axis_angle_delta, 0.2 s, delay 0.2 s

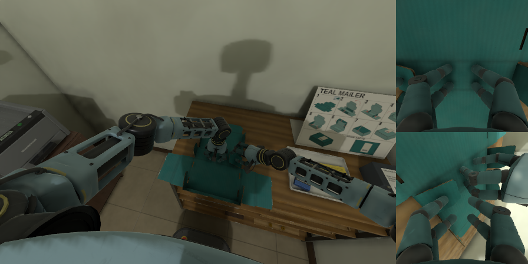R 511 -81 920, 37 62 -69, 25 65 72, 33, tips 18 -32 134, 19 18 131, -19 18 131, -19 -18 131. L 495 15 878, -1 0 -100, 3 100 0, 32, tips 19 24 131, 19 -25 131, -19 -24 131, -19 26 131. Base. Camera 122 15 1546, 59 14 -79, 23 -97 0

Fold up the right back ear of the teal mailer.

right position: 0.2 0.3 -1.2; rotation: 0.27 -0.93 -0.26 0.3; gripper: 2.6; thumb: 0.0 0.9 -0.2; index: 0.0 0.0 0.0; middle: 0.0 0.1 0.0; ring: 0.0 0.0 0.1
left position: -0.1 0.2 -1.2; rotation: -0.48 -0.32 0.82 0.4; gripper: 4.6; thumb: 0.1 0.7 0.1; index: 0.0 -0.6 0.1; middle: 0.0 -0.1 0.0; ring: 0.0 0.3 0.1
base: 0.0 0.0 0.0
